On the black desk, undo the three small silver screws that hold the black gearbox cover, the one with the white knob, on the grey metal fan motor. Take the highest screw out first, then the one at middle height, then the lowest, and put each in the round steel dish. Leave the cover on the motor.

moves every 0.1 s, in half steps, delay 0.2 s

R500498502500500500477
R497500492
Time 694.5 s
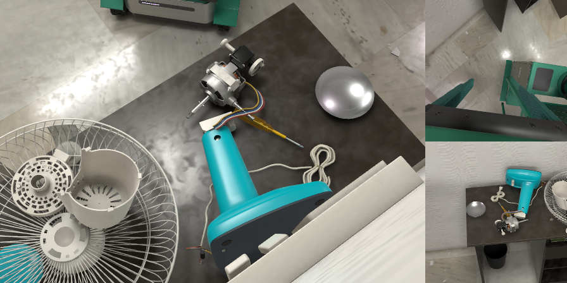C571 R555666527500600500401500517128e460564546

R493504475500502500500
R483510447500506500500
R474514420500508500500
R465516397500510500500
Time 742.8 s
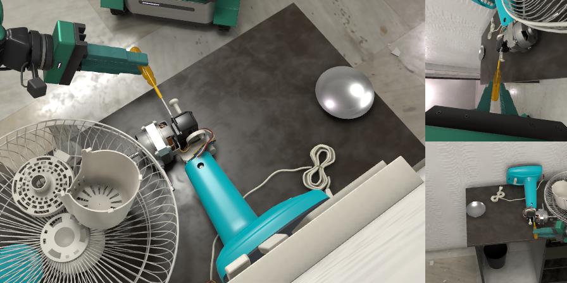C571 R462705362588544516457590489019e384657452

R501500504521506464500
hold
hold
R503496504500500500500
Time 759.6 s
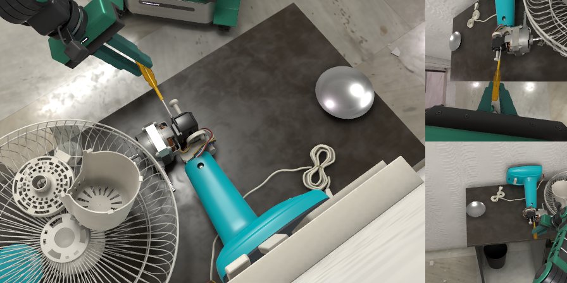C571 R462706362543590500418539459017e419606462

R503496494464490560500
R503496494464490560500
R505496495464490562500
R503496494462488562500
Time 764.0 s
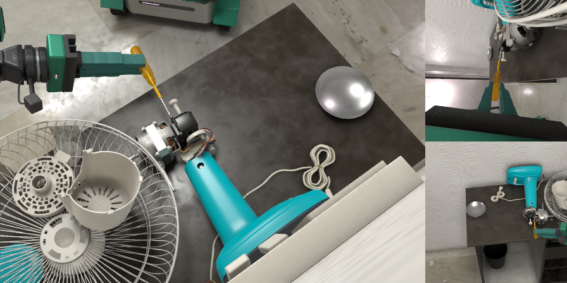C571 R462704362594527520472596499017e383669451

R505500505
hold
hold
hold
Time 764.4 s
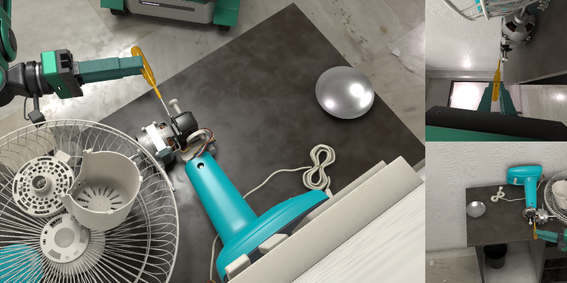C571 R462705362598505519493599511017e381685452

R499498504502496498500
R498498502502494498500
hold
R502496502500498500500
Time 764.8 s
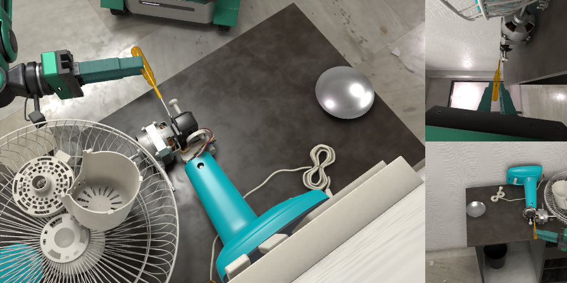C571 R461705362598504520493599511017e382685451

R504498501
R506498501
R504498501
hold
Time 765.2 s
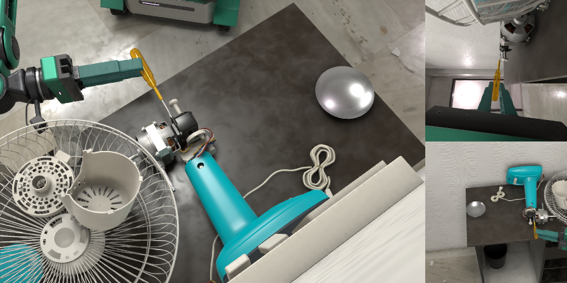C571 R461705361597504523493599512017e387686449

hold
hold
R506498503492500513500
R506498503484498526500
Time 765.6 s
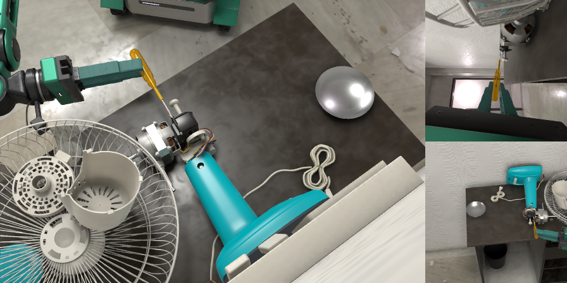C571 R461705361597504523493599512017e388686448

R506496501474496543500
R504498499467494554500
R504498499464494560500
R504498499462492560500
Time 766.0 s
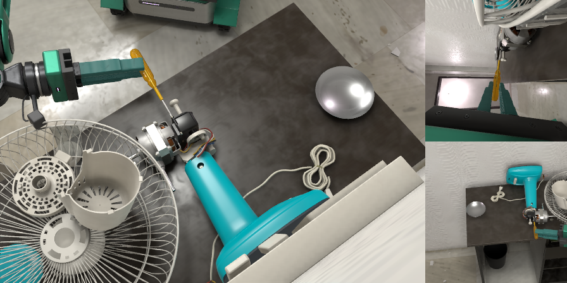C571 R461706361594523524476597501017e388674448

R504500497460492561500
R504500497462492562500
R504500497462492562500
R503498496460490561500
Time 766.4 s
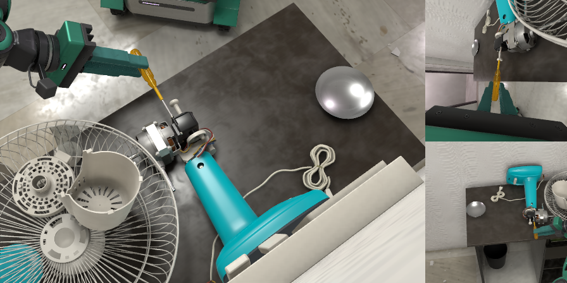C571 R461706361570570516436571473017e399632453

R503498494462490562500
R503498494462490562500
R503496494460490561500e654432539
R503496494462488558500e637458534
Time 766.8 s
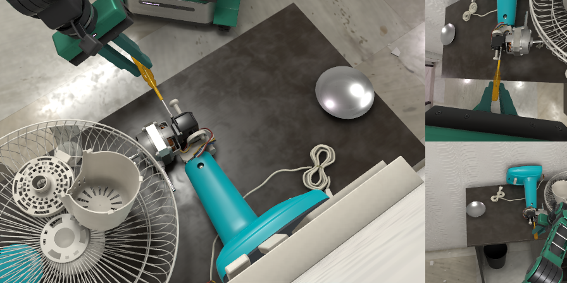C571 R461706361538592501417534456017e420609461

R503496494462488560500e635478530
R503496494460488561500
R503496496462488560500
R503494496462486560500
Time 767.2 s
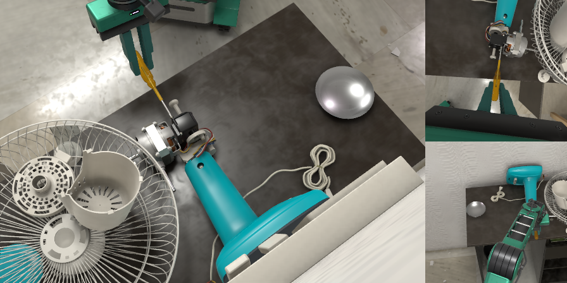C571 R461706361491596473417478448017e457592476

R503496496462486560500
R504496497462488562500
R504494497464488562500
R504494497463488564500
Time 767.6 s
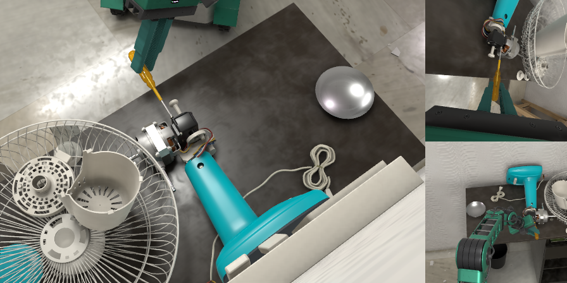C571 R460706361457574448440433455017e481596481

R504496497463486564500
R504496497466488562500
R506496497471490551500
R506498497479492538500
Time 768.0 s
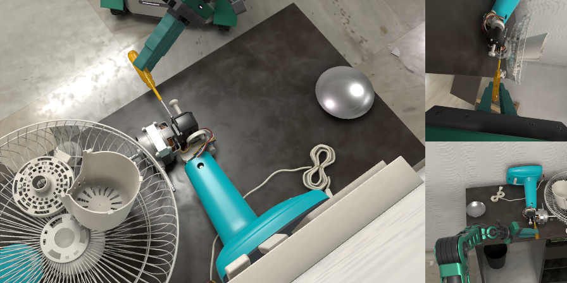C571 R460706361438538431475408472017e500610481

R504498497489494523500
hold
hold
R502498502
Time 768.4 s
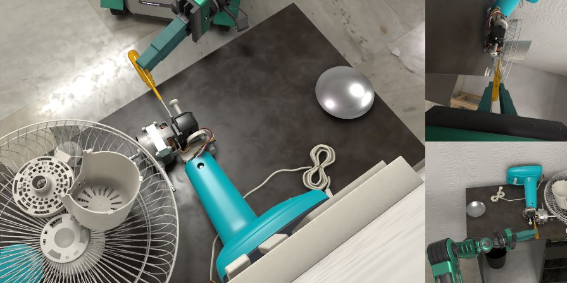C571 R460705361434508425502401487017e515630479

R499498506502500498500
R497496508510502489500
R497496506518504474500
R497500506528506455500
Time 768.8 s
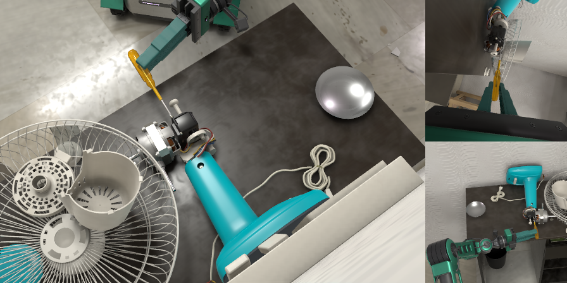C571 R460706361434510426501401486017e513627479

R499500504534508440500
R500498502539510433500
R504498503541510433500
R504498503541510433500
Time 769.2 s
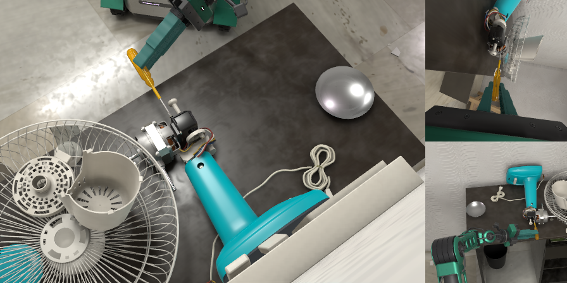C571 R460706362438540432474408470017e500609481

R504498503539508433500
R502498502539508435500
R502498502539508435500
R502498502537510436500
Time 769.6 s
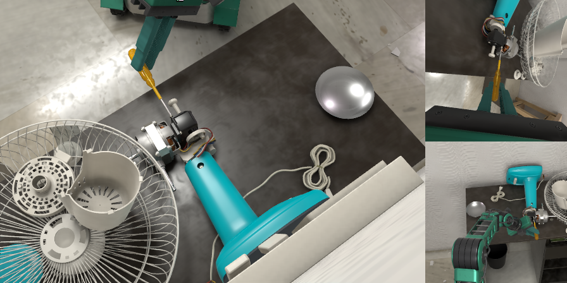C571 R460706362463581454434443452017e473593481

R499498504536510438500
R500500502534508440500
R498500502534508440500
R499500504534510438500
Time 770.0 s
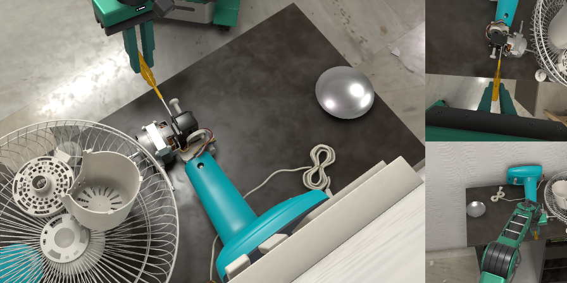C571 R461706362501598481415491448017e447594472

R499500504535510436500
R498498502537510434500
R498498502537510436500
R498498502537510436500
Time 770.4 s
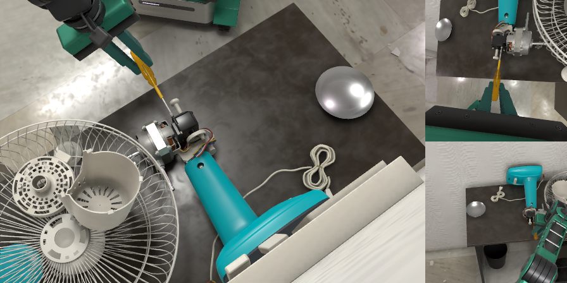C571 R461706362547588506421545459017e409618457

R500500502537512436500
R501500504539514435500
R501502506541512435500
R501502508539510433500
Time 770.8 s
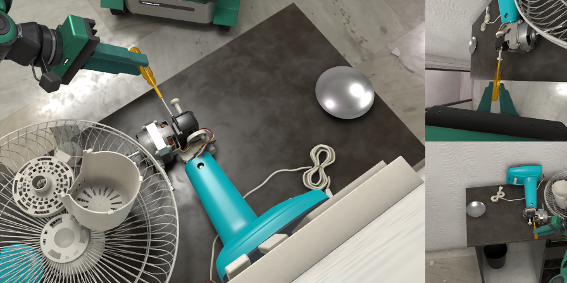C571 R461705362577561521444579477017e393645450

R501504508534508442500
R501502506526508457500
R503502506517504476500
hold
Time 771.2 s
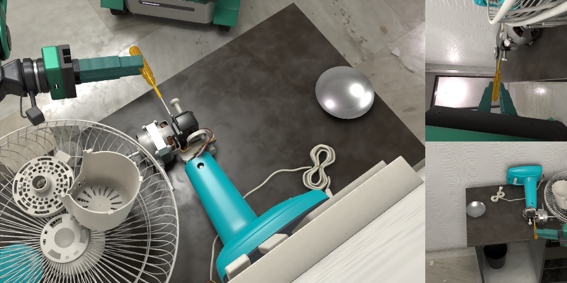C571 R461704362596516524483598504017e387678449

hold
hold
hold
hold
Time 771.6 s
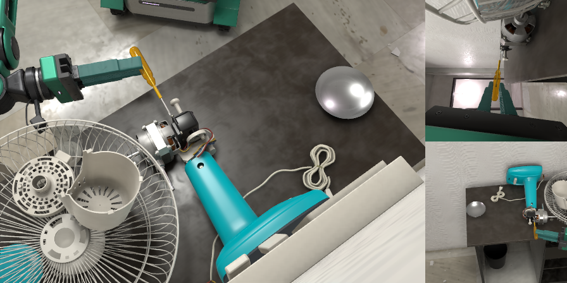C571 R461705362597504524493599512017e387686449

R503498504498502500500
hold
R503498504498502500500
R504498503
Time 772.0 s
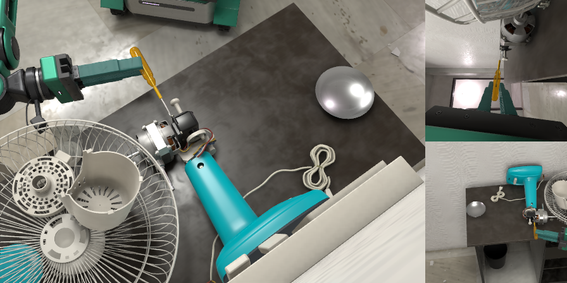C571 R461705362597504523493599512017e386686449

R504498501
R506498499500500502500
R504496503492498513500
R503496504484496526500
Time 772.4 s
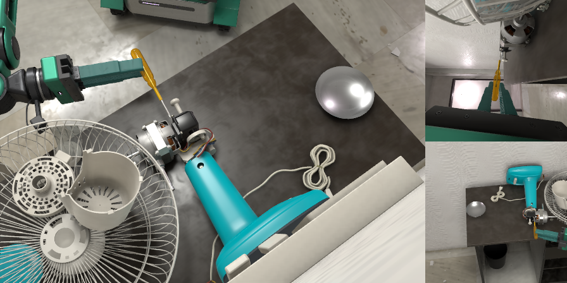C571 R462705361597504522494599511017e387686449

R501494504474492541500
R501496504467490552500
R502494502464492560500
R499496504464492562500
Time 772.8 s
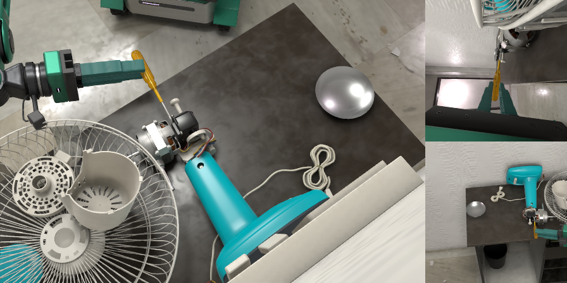C571 R462706360593529523471596497017e389667448

R500498502464490562500
R500498502464490560500
R501498504464490562500
R499498504464490562500
